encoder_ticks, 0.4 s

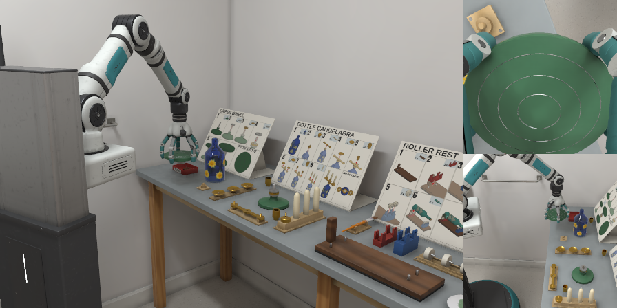R joints -8 42 91 0 46 -72, 643 87 133, 0 0 -100, 16 99 0, 131, tips 0 -75 147, 70 -24 147, 43 59 147, -43 59 147, -70 -23 147. Torso joints 694. Camera -773 -975 601, 84 48 -25, 50 -87 1
1953,2529,3086,2051,2574,1224,131,0,-75,147,70,-24,147,43,59,147,-43,59,147,-70,-23,147,694

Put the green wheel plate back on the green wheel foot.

2053,2469,3189,2050,2534,1125,117,0,-48,147,30,-10,145,19,26,144,-20,27,145,-27,-9,143,694
